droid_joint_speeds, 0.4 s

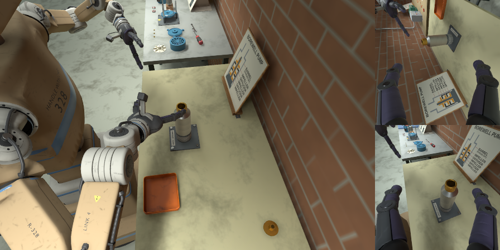R joints 45 62 -29 144 -53 -12 -172, 377 -137 950, 49 75 -44, 83 -56 -3, 126, tips 0 -74 146, 0 74 147. L joints 28 58 -7 122 -65 21 64, 373 191 925, 23 -88 -40, -12 39 -91, 126, tips 0 75 146, 0 -74 147. Torso joints 379. Base. Camera 330 -599 1443, 17 59 -79, 95 -31 -3

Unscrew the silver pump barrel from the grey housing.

[0.39, -0.16, -0.16, -0.05, -0.36, 0.01, 0.56, 0.15, 0.000, 0.030, 0.000, 0.000, -0.030, 0.000, 0.05, -0.01, -0.07, 0.05, 0.01, -0.09, -0.34, 0.15, 0.000, -0.030, 0.000, 0.000, 0.034, 0.001, 0.000, 0.000, 0.000, 0.000]
